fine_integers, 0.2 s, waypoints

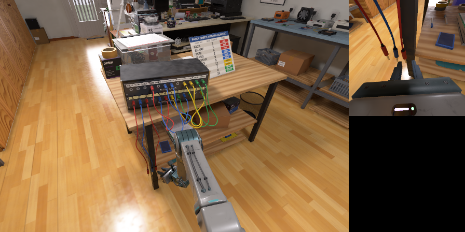R 643 98 355, 68 51 -53, 60 -80 0, 26. Base. Head -11 39. Camera 8 134 1316, 76 -15 -63, -19 -98 0
64331,9836,35462,-23823,-7863,-13193,2552,0,0,0,-1896,6801

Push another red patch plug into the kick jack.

64756,10476,35700,-23885,-7768,-13226,3052,-2,4,2,-1905,6805
